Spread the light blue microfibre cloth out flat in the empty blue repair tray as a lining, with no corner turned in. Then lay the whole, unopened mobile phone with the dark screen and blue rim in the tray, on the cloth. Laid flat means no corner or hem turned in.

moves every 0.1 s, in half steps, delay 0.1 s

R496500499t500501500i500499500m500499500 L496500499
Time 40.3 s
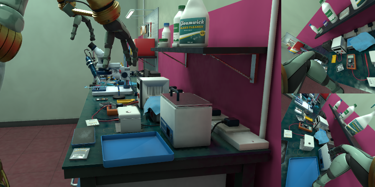C511 R485508400500600500560500580080t513490603i518589604m503590605e432443405 L444489480500600500440500420081t513510603i518411604m503411605e374455466

R499500504t500509501i500491501m500491500
R503504512500502500500t500511501i500487501m500488500
R506508527t500515501i500486501m500488500
R513514546498504500500t500512500i500488500m500488500
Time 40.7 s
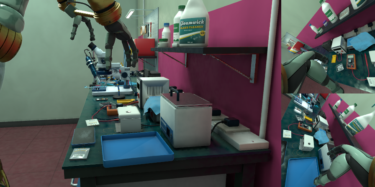C511 R486509402500600500560500580068t513499604i518578605m503580605e432444406 L444489480500600500441500420081t513510603i518411604m503411605e374455466

R521520563498508500500t500512500i500489500m500488500
R526524578500508500500t500512500i500490500m500488500
R528528586500508500500t500503500i500497500m500494500e506528536
R528530588498510500500t500509499i500495499m500498499e511520520
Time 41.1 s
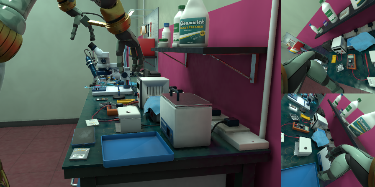C511 R491514417499600498564502577041t513513605i518565606m503566605e432449414 L444489480500600500441500420081t513510603i518411604m503411605e374455466

R528530588498510502500t500502500i500496500m500496500e517514511
R528530588500510500500t500503500i500496500m500495500e527518508
R528530588502510500500t500502500e529530520
R528534588500508500500t501511498i500493498m500498499e528548534
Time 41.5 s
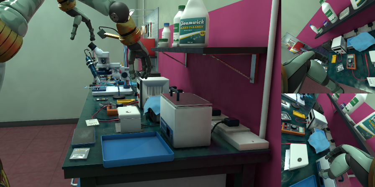C511 R498521436497600497570505571033t513516604i518561605m503562605e435453418 L444489480500600500440500420081t513510603i518411604m503411605e374455466

R528538586500508498500t500501500i500499500m500499500
R530540585502508498500t500499500i500501500
R529544582502508498500
R528546578502508500500
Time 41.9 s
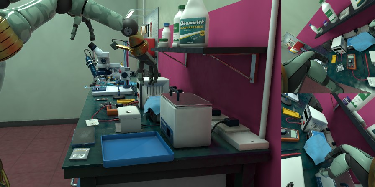C511 R506531458496600496575506566029t513519604i518560605m504561605e442469427 L444489480500600500441500420081t513510603i518411604m503411605e374455466

R524542570502506500500
R519534557502504498500
R511524540502504498500
R506516525
